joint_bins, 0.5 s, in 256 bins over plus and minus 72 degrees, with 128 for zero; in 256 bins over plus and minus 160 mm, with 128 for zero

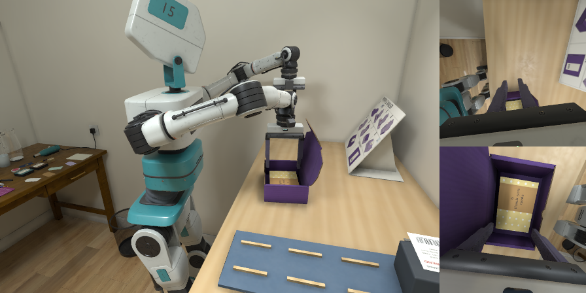R joints 109 -1 -108 73 -66 79 -20, 466 56 71, 0 0 -100, -100 0 0, 108. L joints 116 42 -93 84 -71 106 -46, 488 244 222, 0 0 -100, 100 -1 0, 30. Torso joints 391. Base. Camera 383 -880 498, -17 92 -35, 99 16 -4

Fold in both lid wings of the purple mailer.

136 151 130 146 128 133 123 162 119 116 128 109 131 124 122 80 128 128 128 128
